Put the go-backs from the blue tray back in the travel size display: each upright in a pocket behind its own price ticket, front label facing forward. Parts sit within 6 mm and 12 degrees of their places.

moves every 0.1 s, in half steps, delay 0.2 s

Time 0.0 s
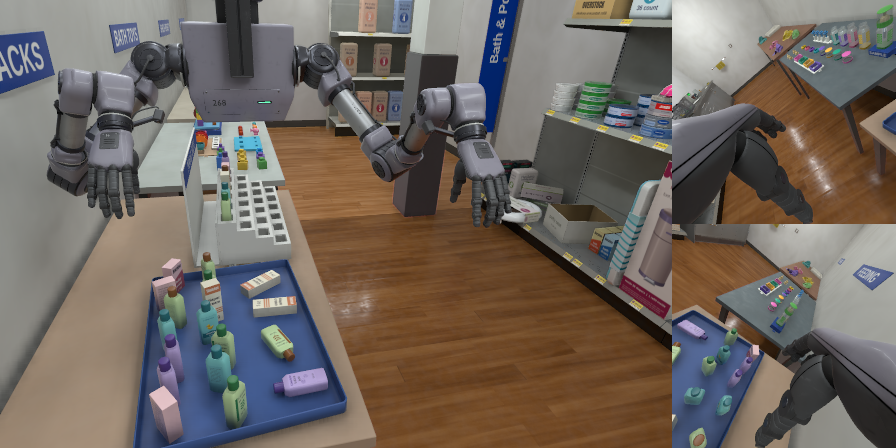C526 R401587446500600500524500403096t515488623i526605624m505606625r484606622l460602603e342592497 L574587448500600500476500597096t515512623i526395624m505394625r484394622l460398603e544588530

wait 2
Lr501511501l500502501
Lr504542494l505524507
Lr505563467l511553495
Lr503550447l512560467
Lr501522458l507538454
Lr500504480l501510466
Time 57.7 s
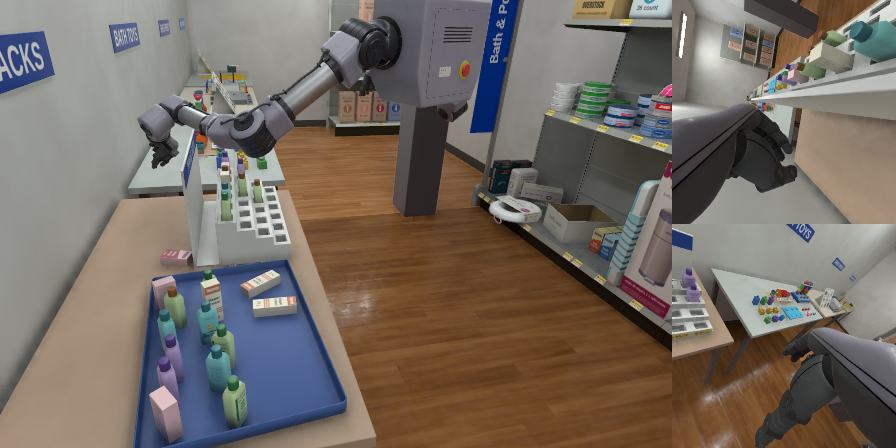C526 R540569683500600500433500574096t515488623i526605624m505606625r484606622l460602603e616575666 L364608569444580519474504404012t515468624i522440625m505442625r489460566l473462559e455565501

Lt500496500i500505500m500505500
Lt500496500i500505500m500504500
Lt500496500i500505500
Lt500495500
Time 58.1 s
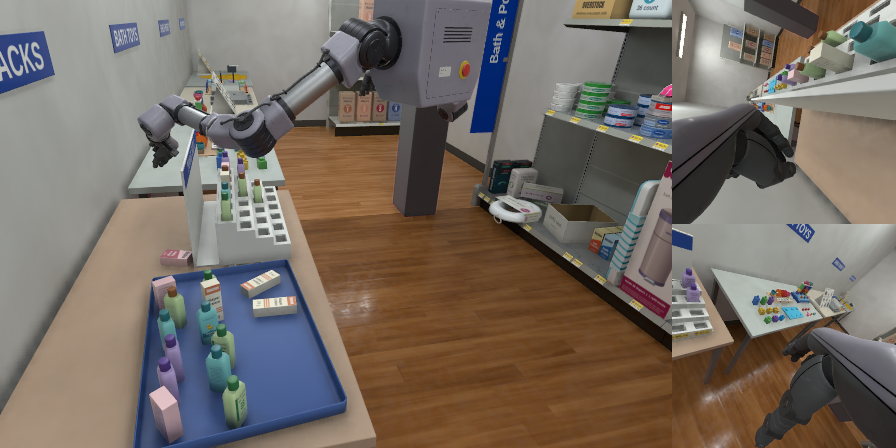C526 R540569683500600500433500574096t515488623i526605624m505606625r484606622l460602603e616575666 L364608569444580519474504404003t515464624i521445625m505448626r489460566l473462559e455565501

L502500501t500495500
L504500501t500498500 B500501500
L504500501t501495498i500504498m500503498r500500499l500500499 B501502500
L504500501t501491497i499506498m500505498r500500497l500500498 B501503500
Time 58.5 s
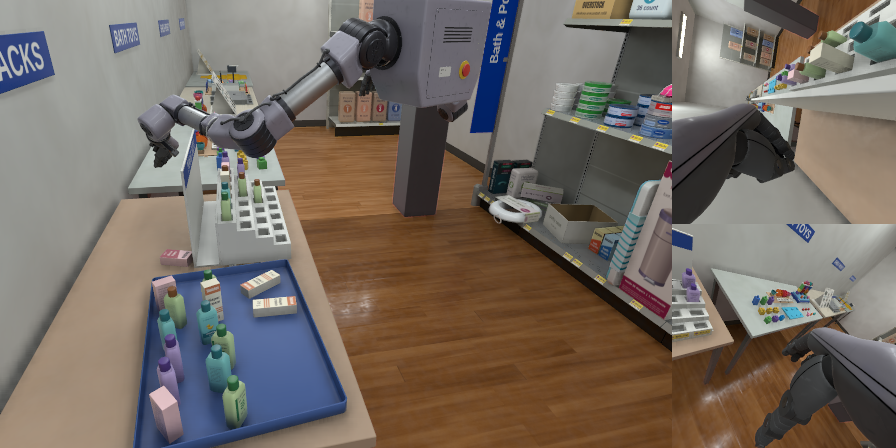C526 R540569683500600500433500574096t515488623i526605624m505606625r484606622l460602603e616575666 L364608569444580519474504404000t515460625i521448626m505449626r489460566l473462559e455565501

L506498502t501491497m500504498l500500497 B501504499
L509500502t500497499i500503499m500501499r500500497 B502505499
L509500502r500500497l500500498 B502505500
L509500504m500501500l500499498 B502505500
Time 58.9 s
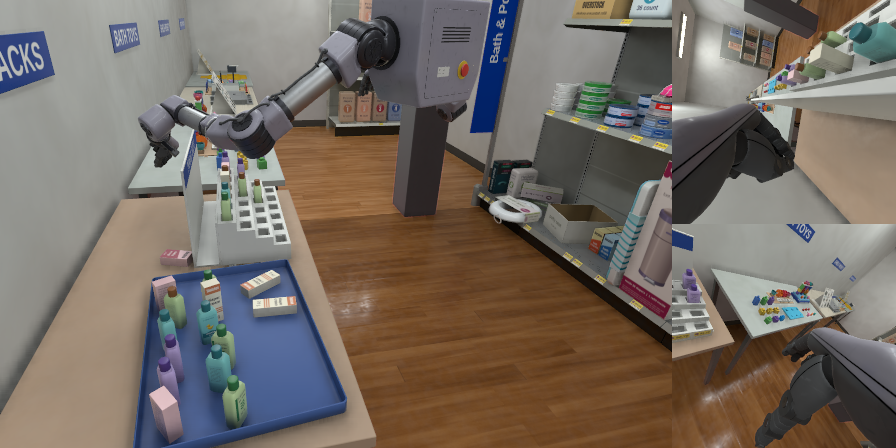C526 R539569682500600500433500574096t515488623i526605624m505606625r484606622l460602603e615575665 L364608568444580519474504404000t515458624i521449626m505451625r489460563l473462557e454565500

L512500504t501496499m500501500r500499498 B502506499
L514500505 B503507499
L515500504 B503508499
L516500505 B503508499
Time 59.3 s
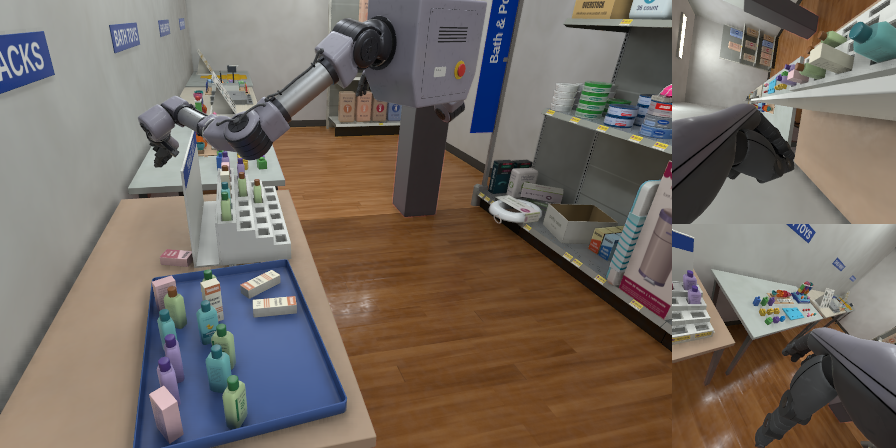C526 R536569681500600500433500574096t515488623i526605624m505606625r484606622l460602603e613575664 L364608569444580519473504404000t515459624i521449625m505451625r488459560l473462555e453565497

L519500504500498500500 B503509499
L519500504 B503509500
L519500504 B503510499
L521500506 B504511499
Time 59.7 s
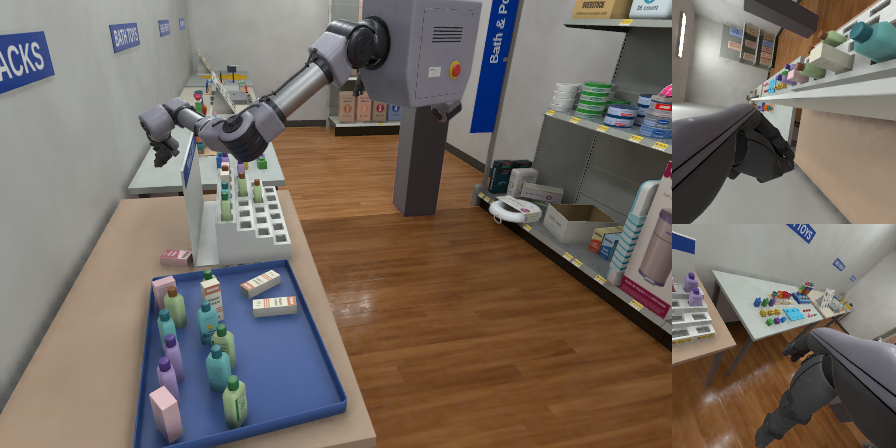C526 R533569680500600500433500574096t515488623i526605624m505606625r484606622l460602603e610575663 L364608569444580519474504404000t515459624i521449625m505451625r488459560l473461555e451565493

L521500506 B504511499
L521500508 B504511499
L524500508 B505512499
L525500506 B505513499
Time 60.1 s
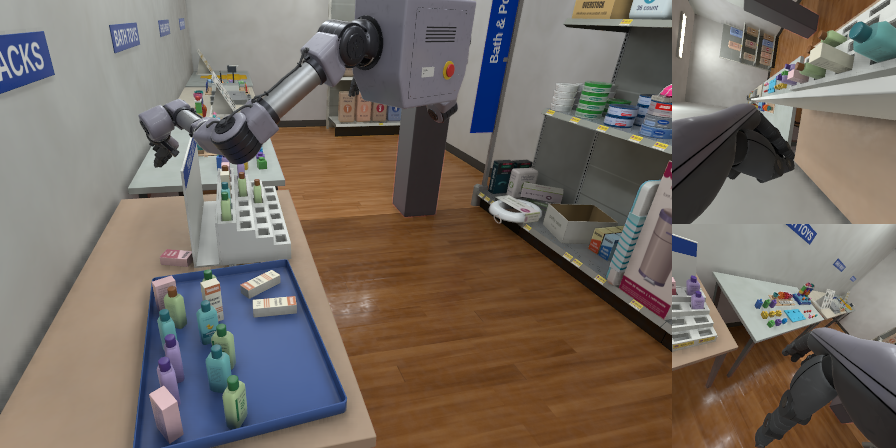C526 R528569678500600500433500575096t515488623i526605624m505606625r484606622l460602603e605575661 L364608568444580519474504404000t515459624i521449625m505451625r488459560l473461555e448565488

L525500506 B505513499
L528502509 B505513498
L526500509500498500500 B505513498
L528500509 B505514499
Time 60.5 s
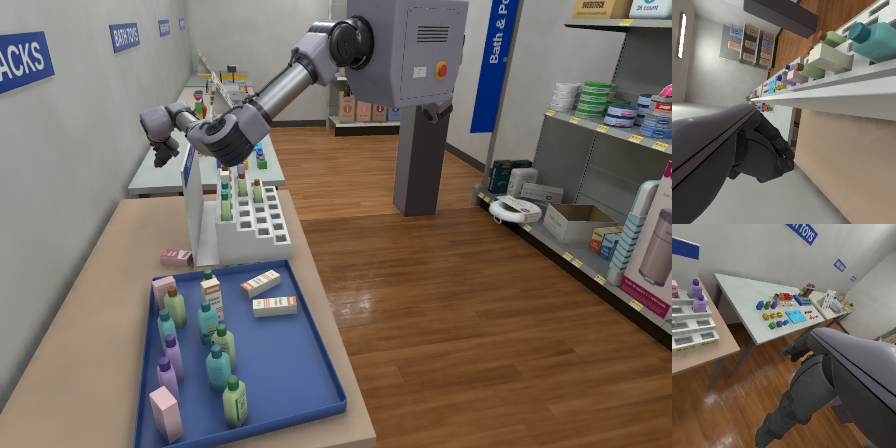C526 R523569676500600500434500575096t515488623i526605624m505606625r484606622l460602603e599575658 L364608569444580519473504404000t515459624i521449625m505451625r488459560l473461555e443565483

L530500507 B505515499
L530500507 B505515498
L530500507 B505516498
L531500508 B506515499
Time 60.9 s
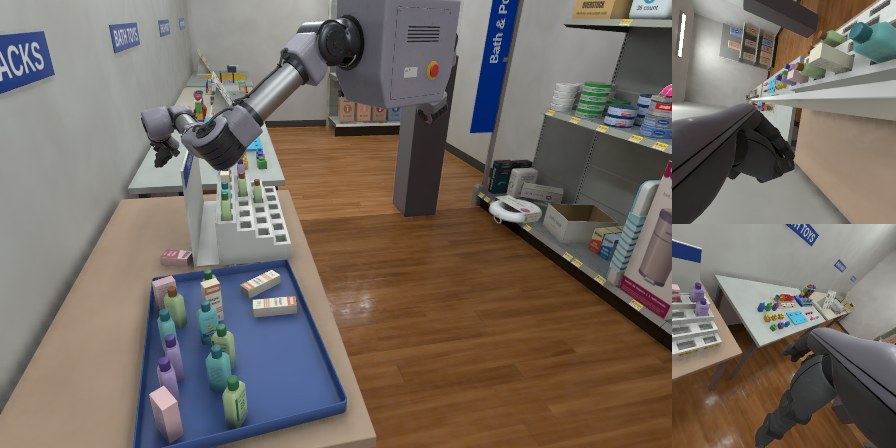C526 R518569673500600500434500575096t515488623i526605624m505606625r484606622l460602603e595575656 L365608569443580519474504404000t515459624i521449625m505451625r488459560l473461555e440566479

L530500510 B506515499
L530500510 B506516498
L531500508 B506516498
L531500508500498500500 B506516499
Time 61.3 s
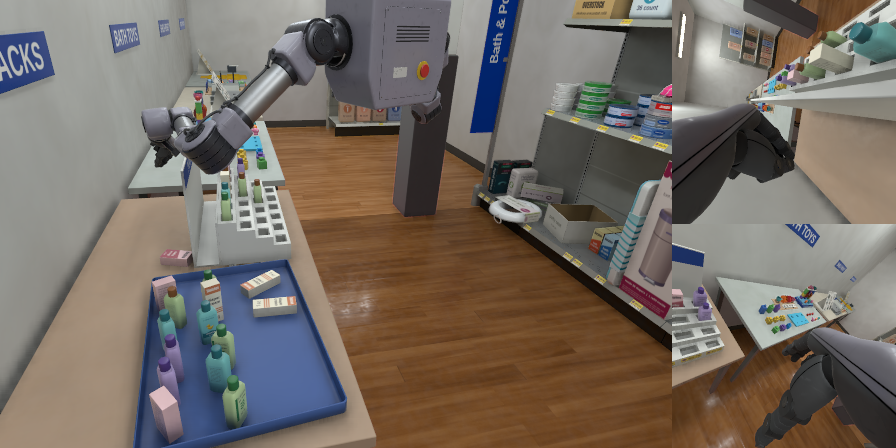C526 R511569671500600500434500575096t515488623i526605624m505606625r484606622l460602603e588575653 L365608569444580519473504404000t515459624i521449625m505451625r488459560l473461555e436567475

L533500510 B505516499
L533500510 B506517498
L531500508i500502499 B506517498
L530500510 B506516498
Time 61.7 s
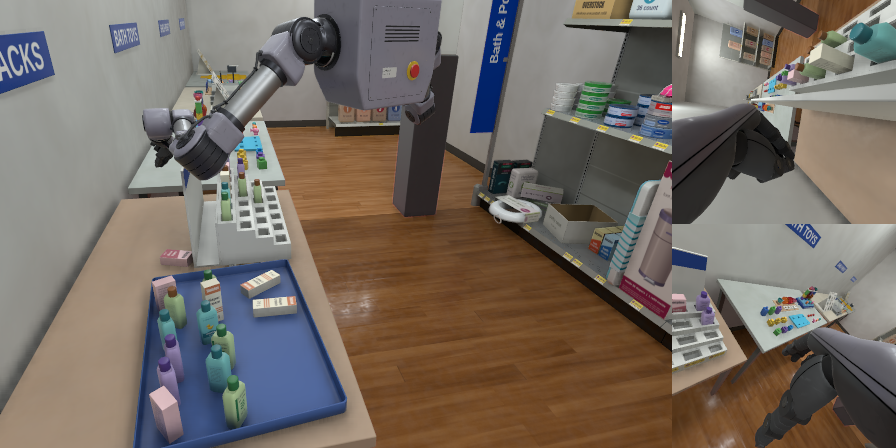C526 R505569668500600500435500576096t515488623i526605624m505606625r484606622l460602603e582575650 L365608569443580518474504404000t515459624i521449625m505451625r488459560l473461555e432569472

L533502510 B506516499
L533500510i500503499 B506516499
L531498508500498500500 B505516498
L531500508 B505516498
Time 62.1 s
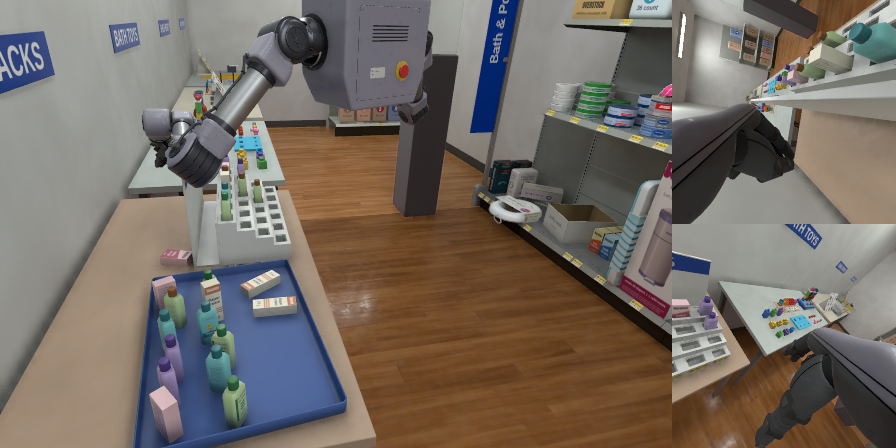C526 R498569666500600500435500576096t515488623i526605624m505606625r484606622l460602603e575575647 L364608569443580519473504404000t515459624i521448625m505451625r488459560l473461555e428573470

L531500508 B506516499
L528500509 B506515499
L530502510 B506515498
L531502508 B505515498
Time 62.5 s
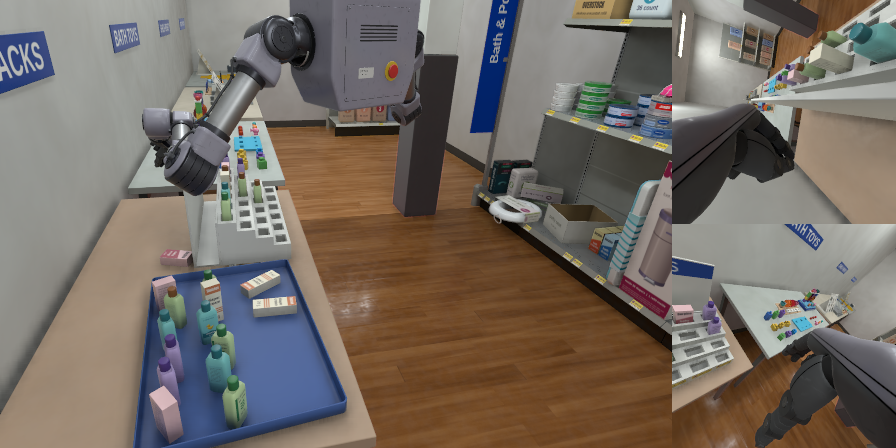C526 R491569663500600500436500576096t515488623i526605624m505606625r484606622l460602603e567575643 L364608569443580519474504404000t515459624i521448625m505451625r488459560l473461555e426579469

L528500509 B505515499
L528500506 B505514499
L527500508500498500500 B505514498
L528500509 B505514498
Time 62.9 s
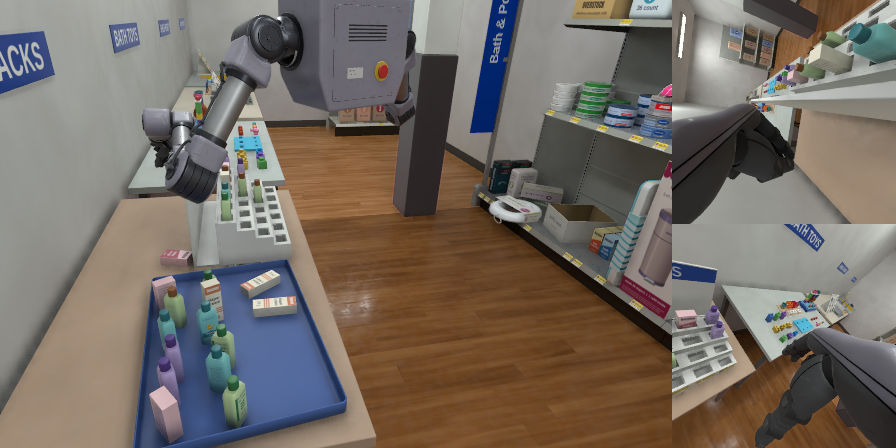C526 R486569661500600500436500577096t515488623i526605624m505606625r484606622l460602603e562575641 L365608569443580519473504404000t515459624i521448625m505451625r488459560l473461555e426583470

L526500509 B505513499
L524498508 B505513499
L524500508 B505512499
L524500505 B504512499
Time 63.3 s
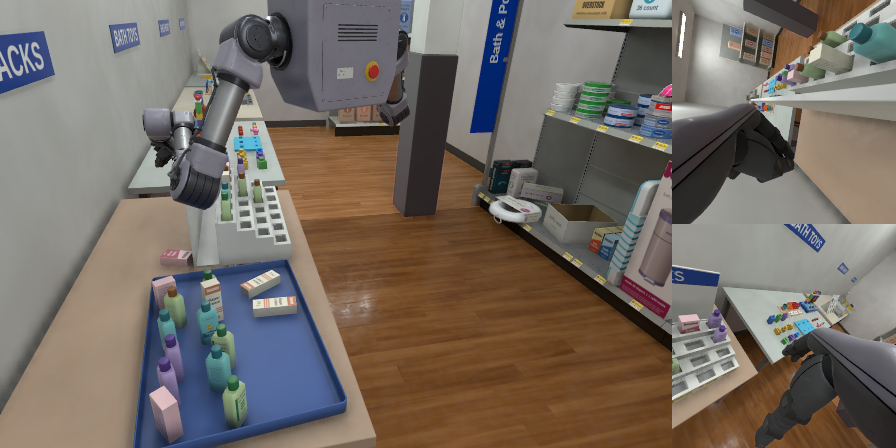C526 R480569659500600500436500577096t515488623i526605624m505606625r484606622l460602603e557575639 L365608569443580519474504404000t515459624i521448625m505451625r488459560l473461555e426588472

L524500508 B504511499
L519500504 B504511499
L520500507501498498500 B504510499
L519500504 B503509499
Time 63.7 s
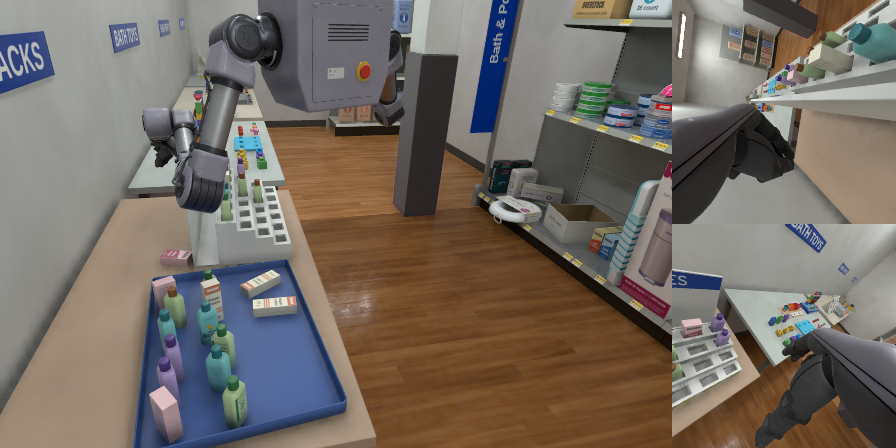C526 R475569657500600500436500577096t515488623i526605624m505606625r484606622l460602603e550575636 L365608569443580519473504404000t515459624i521448625m505451625r488459560l473461555e428593475

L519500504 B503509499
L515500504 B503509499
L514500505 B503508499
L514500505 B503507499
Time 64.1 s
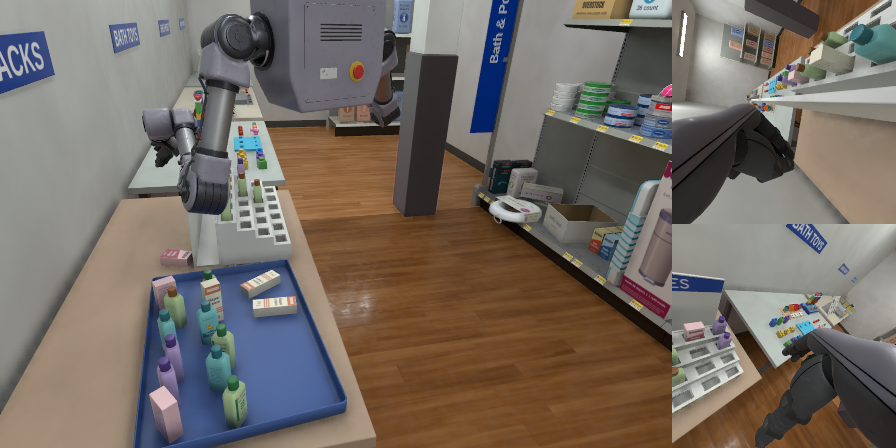C526 R472569655500600500437500577096t515488623i526605624m505606625r484606622l460602603e548575635 L365608569444581519474504404000t515459624i521448625m505451625r488459560l473461555e430595477

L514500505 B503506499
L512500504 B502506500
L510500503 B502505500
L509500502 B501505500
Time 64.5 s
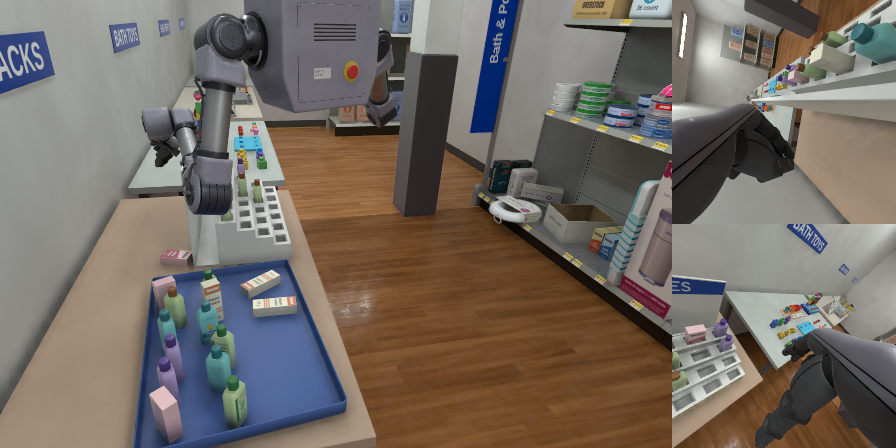C526 R469569655500600500437500578096t515488623i526605624m505606625r484606622l460602603e544575634 L365608569444581519474504404000t515459624i521448625m505451625r488459560l473461555e432597480

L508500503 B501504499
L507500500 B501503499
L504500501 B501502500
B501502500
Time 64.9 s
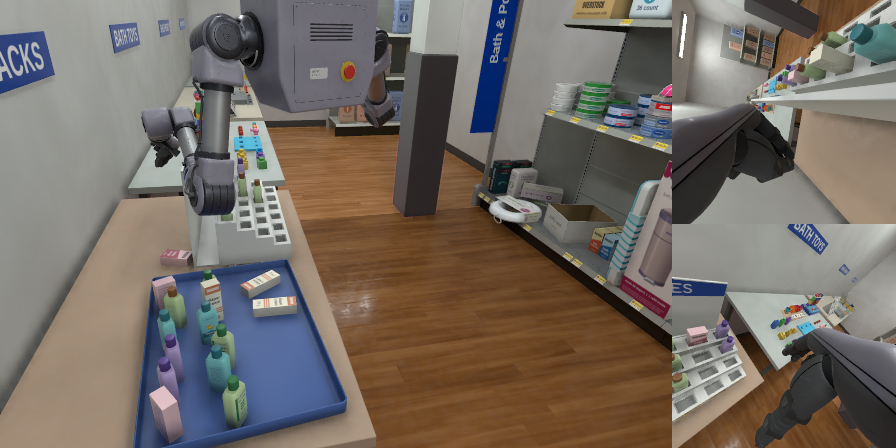C526 R467569654500600500437500578096t515488623i526605624m505606625r484606622l460602603e543575633 L365608569444581519474504404000t515459624i521448625m505451625r488459560l473461555e433598481

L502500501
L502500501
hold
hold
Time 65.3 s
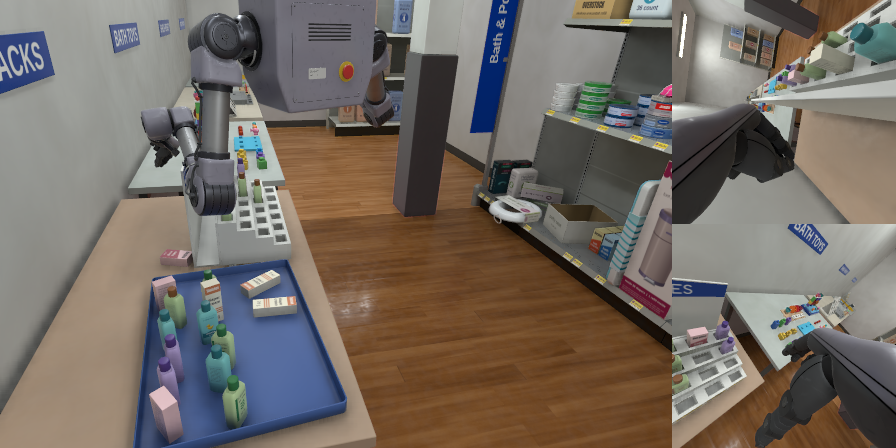C526 R466569654500600500437500578096t515488623i526605624m505606625r484606622l460602603e542575633 L365608569444581519474504404000t515459624i521448625m505451625r488459560l473461555e433598482

hold
L494520491497498490500
L487544480494498481500t500502500i500497501m500495501r500500501l500500501
L481564468492496474500t500518502i502481503m500482502r500501503l500501503
L480580463491494466500t500532501i503463501m500464502r500501505l500501504
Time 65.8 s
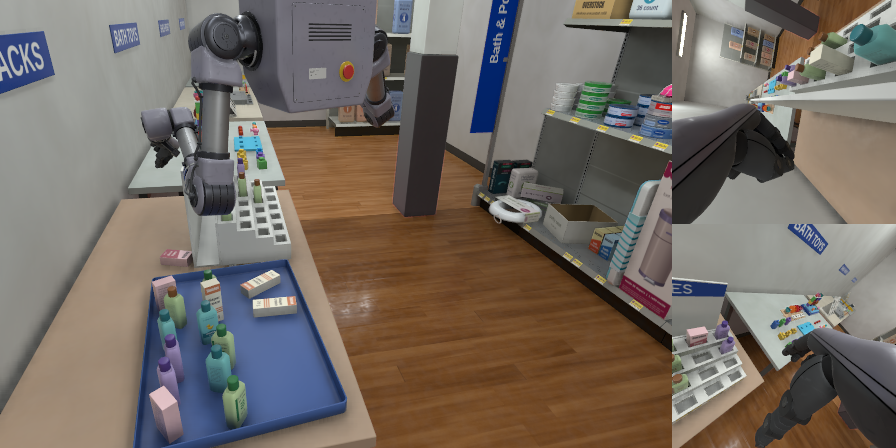C526 R467569654500600500437500578096t515488623i526605624m505606625r484606622l460602603e542575633 L365610568446582518474504403000t515459624i521448625m505451625r488459560l473461555e431597480

L483594460488494459500t500533500i503472500m500471500r500501505l500501504
L487602458488494456500t500521498i502484498m500480498l500500502
L500606460489492454500i501493498m500491498
L511608461490492453500
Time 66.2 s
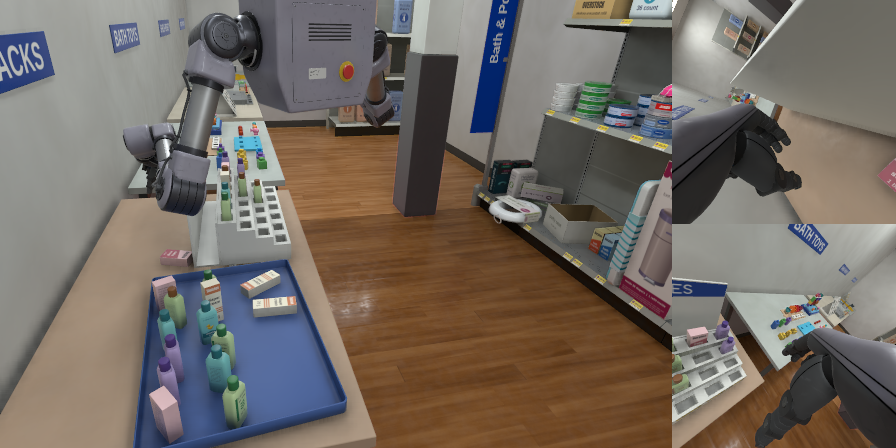C526 R466569654500600500437500578096t515488623i526605624m505606625r484606622l460602603e542575633 L361631559472596508480502402058t515490626i524416627m505417627r489460565l473463559e414590467

L530606467492492454500
L543598472492492457500
L550590477493494462500
L543580482494496468500
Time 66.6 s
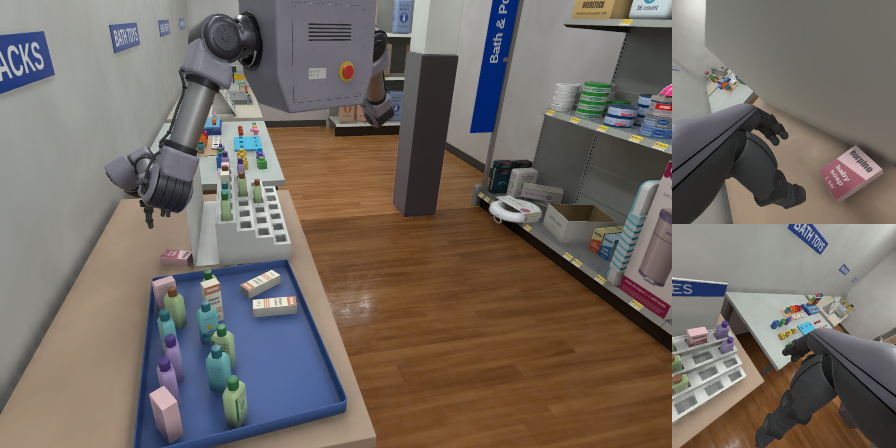C526 R466569654500600500437500578096t515488623i526605624m505606625r484606622l460602603e542575633 L365652551503600501486501401069t515495624i524411625m505411625r489460566l473462559e412590469

L534566488495496476500
L522550494498496483500
L511528496
hold
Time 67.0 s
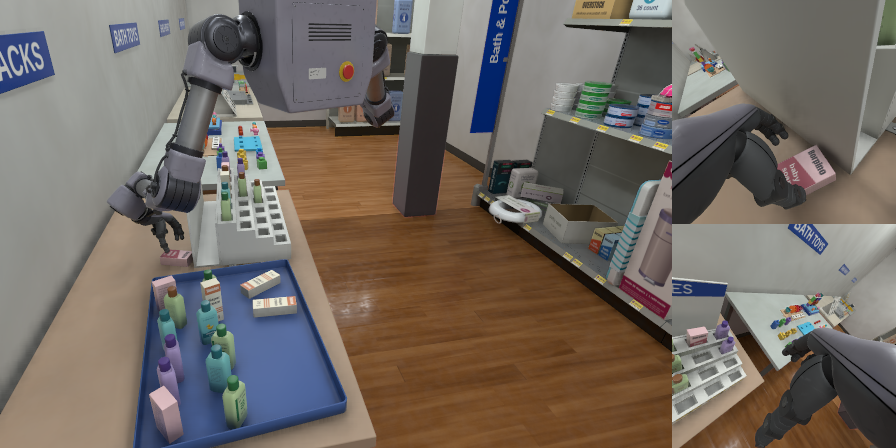C526 R467569654500600500437500578096t515488623i526605624m505606625r484606622l460602603e542575633 L375670547527596497490500401070t515496624i524411625m505411625r489460566l473462559e414593476

hold
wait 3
L497500500
hold
L499500502
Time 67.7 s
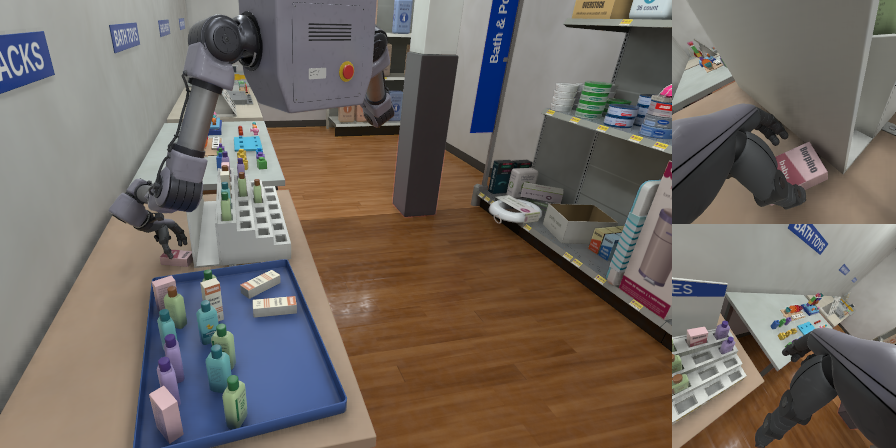C526 R467569654500600500437500578096t515488623i526605624m505606625r484606622l460602603e542575633 L377673547531595497491500400070t515496624i524411625m505411625r489460566l473462559e414594478

hold
hold
L501514498t500496500i500502500m500502500
L501530498t500493500i500505500m500505500
L501532498m500505500
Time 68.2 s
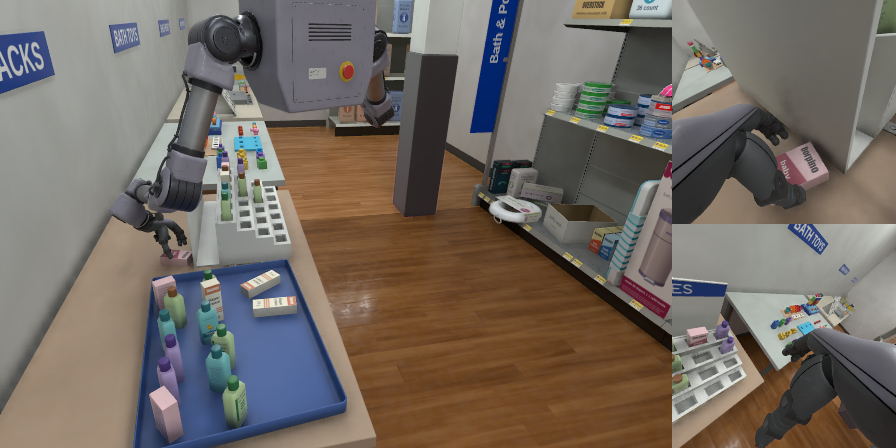C526 R467569654500600500437500578096t515488623i526605624m505606625r484606622l460602603e542575633 L376673547531595497491500400070t515496624i524411625m505411625r489460566l473462559e413594479

L500524500t500494500i500505500m500505500
L500512500500502500500t500495500i500505500m500505500
Lt500496500i500505500m500505500
Lt500496500i500505500m500505500
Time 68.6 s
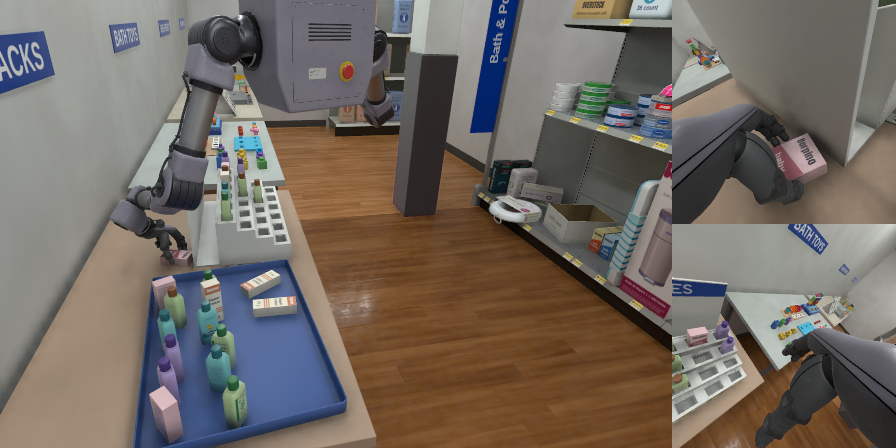C526 R467569654500600500437500578096t515488623i526605624m505606625r484606622l460602603e542575633 L377679547531595497491500400058t515489624i524416625m505416625r489460566l473462559e413595482

Lt500496500i500505500m500505500
Lt500500501i500501500m500501500
Lt500495500i500501500m500502500r500500499l500500499
Lt501490499i500503500m500503499r500500497l500500497
L498498499t501487498i500505499m500505498
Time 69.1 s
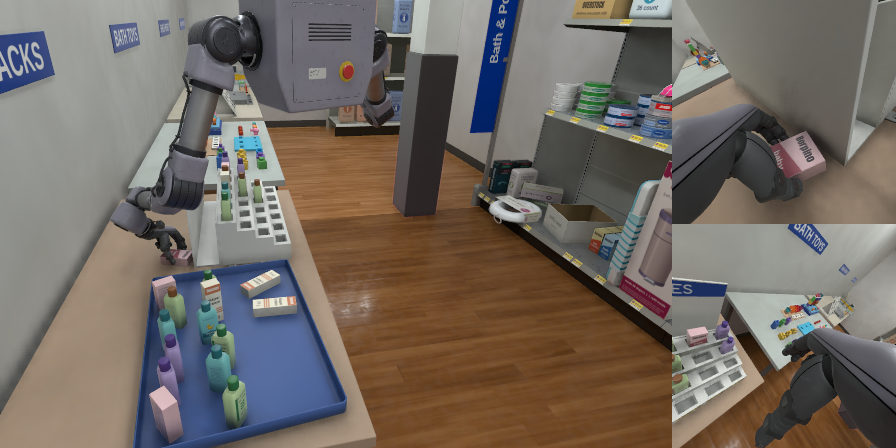C526 R467569654500600500437500578096t515488623i526605624m505606625r484606622l460602603e542575633 L377680547531595497490500401051t515487625i523421626m505421626r489460566l473462559e413595483

L488486493500502500500r500500497l500500497
L476472485500506500500t501488498i499507499m500507498r500500497l500500498
L466474472500518500500m500507499l500500498
L461482461500532500500r500500497l500500498
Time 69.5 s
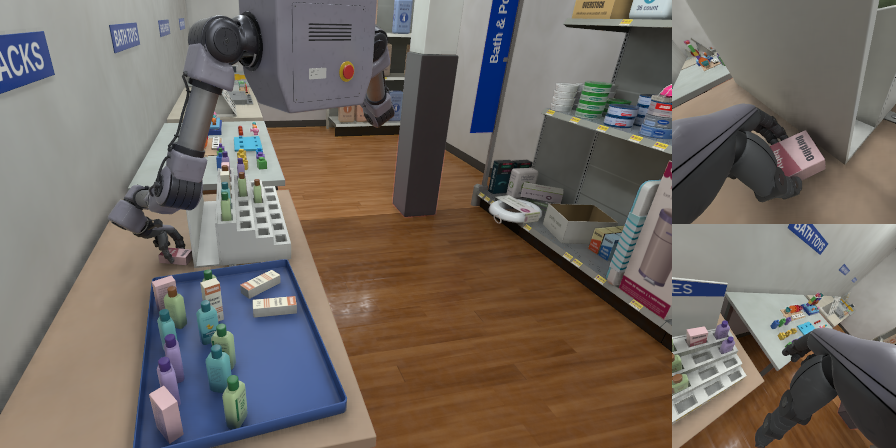C526 R467569654500600500437500578096t515488623i526605624m505606625r484606622l460602603e542575633 L374677545531595496488500401048t515484624i523421625m505421625r489460562l473462556e411594481

L461490459500542500500l500499498
L467496458500548500500r500499497l500499498
L473498460500550500500
L479500462498550499500t500488499r500499498l500499498
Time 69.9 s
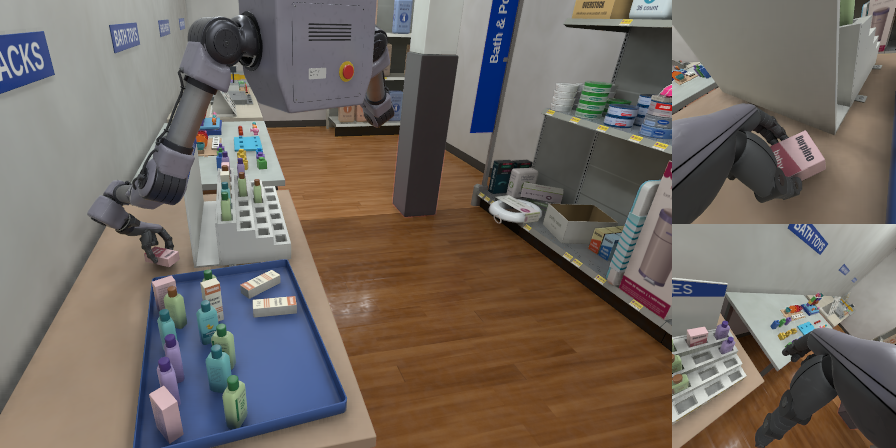C526 R467569654500600500437500578096t515488623i526605624m505606625r484606622l460602603e542575633 L367674537528595489464500407048t515485624i523422625m505422625r489460559l473462553e403591483

L482502464498552499500
L484502468500550500500
L489502472499544502500t501487498m500506499r500499499l500499499
L490502473497540500500
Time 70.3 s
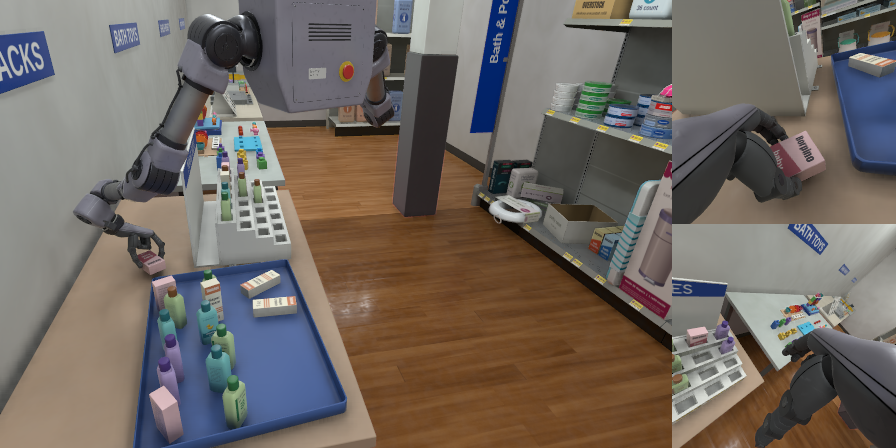C526 R467569654500600500437500578096t515488623i526605624m505606625r484606622l460602603e542575633 L361674527522595479428501430048t514485624i523422625m505422625r488459557l472461551e394589496

L493502480497532500500
L495502486500524500500
L497502490
L497500498499504502500
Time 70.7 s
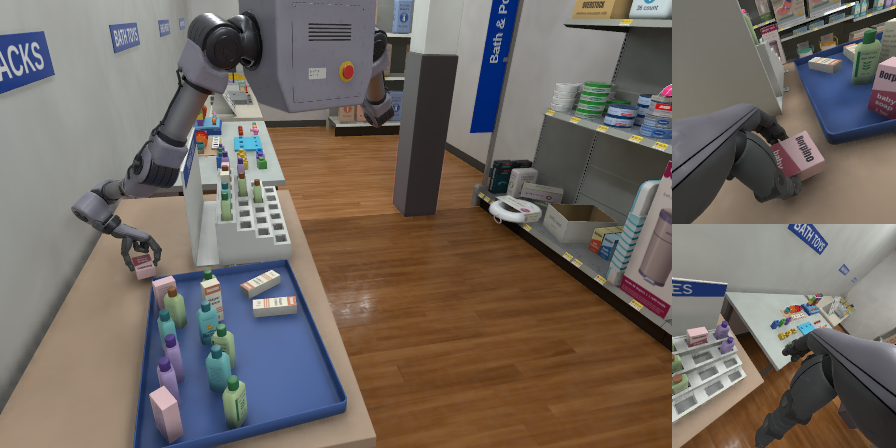C526 R466569654500600500437500578096t515488623i526605624m505606625r484606622l460602603e542575633 L360675523516595474414500449048t514485624i523422625m505422625r488458556l472460551e392589501

hold
hold
hold
hold
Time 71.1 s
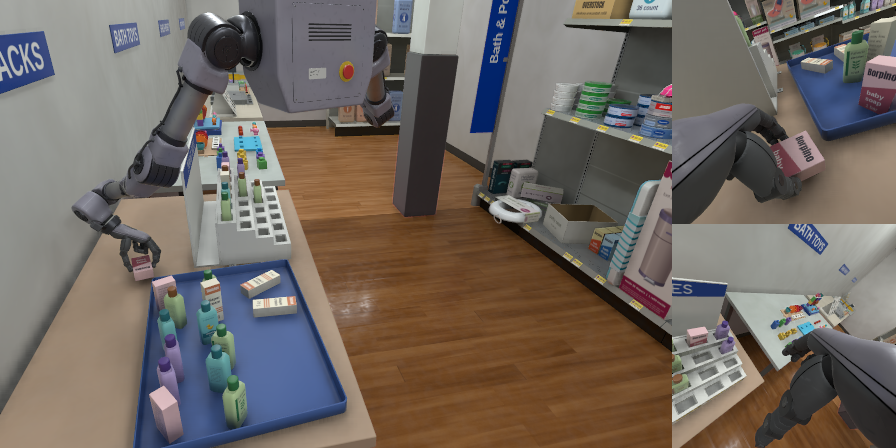C526 R467569654500600500437500578096t515488623i526605624m505606625r484606622l460602603e542575633 L359675522514595473412500452048t514485624i523422625m505422625r488458556l472460551e392588502

L501502498
L498506496
L498514496
L500520500
L500514503
Lt502488499r500499500
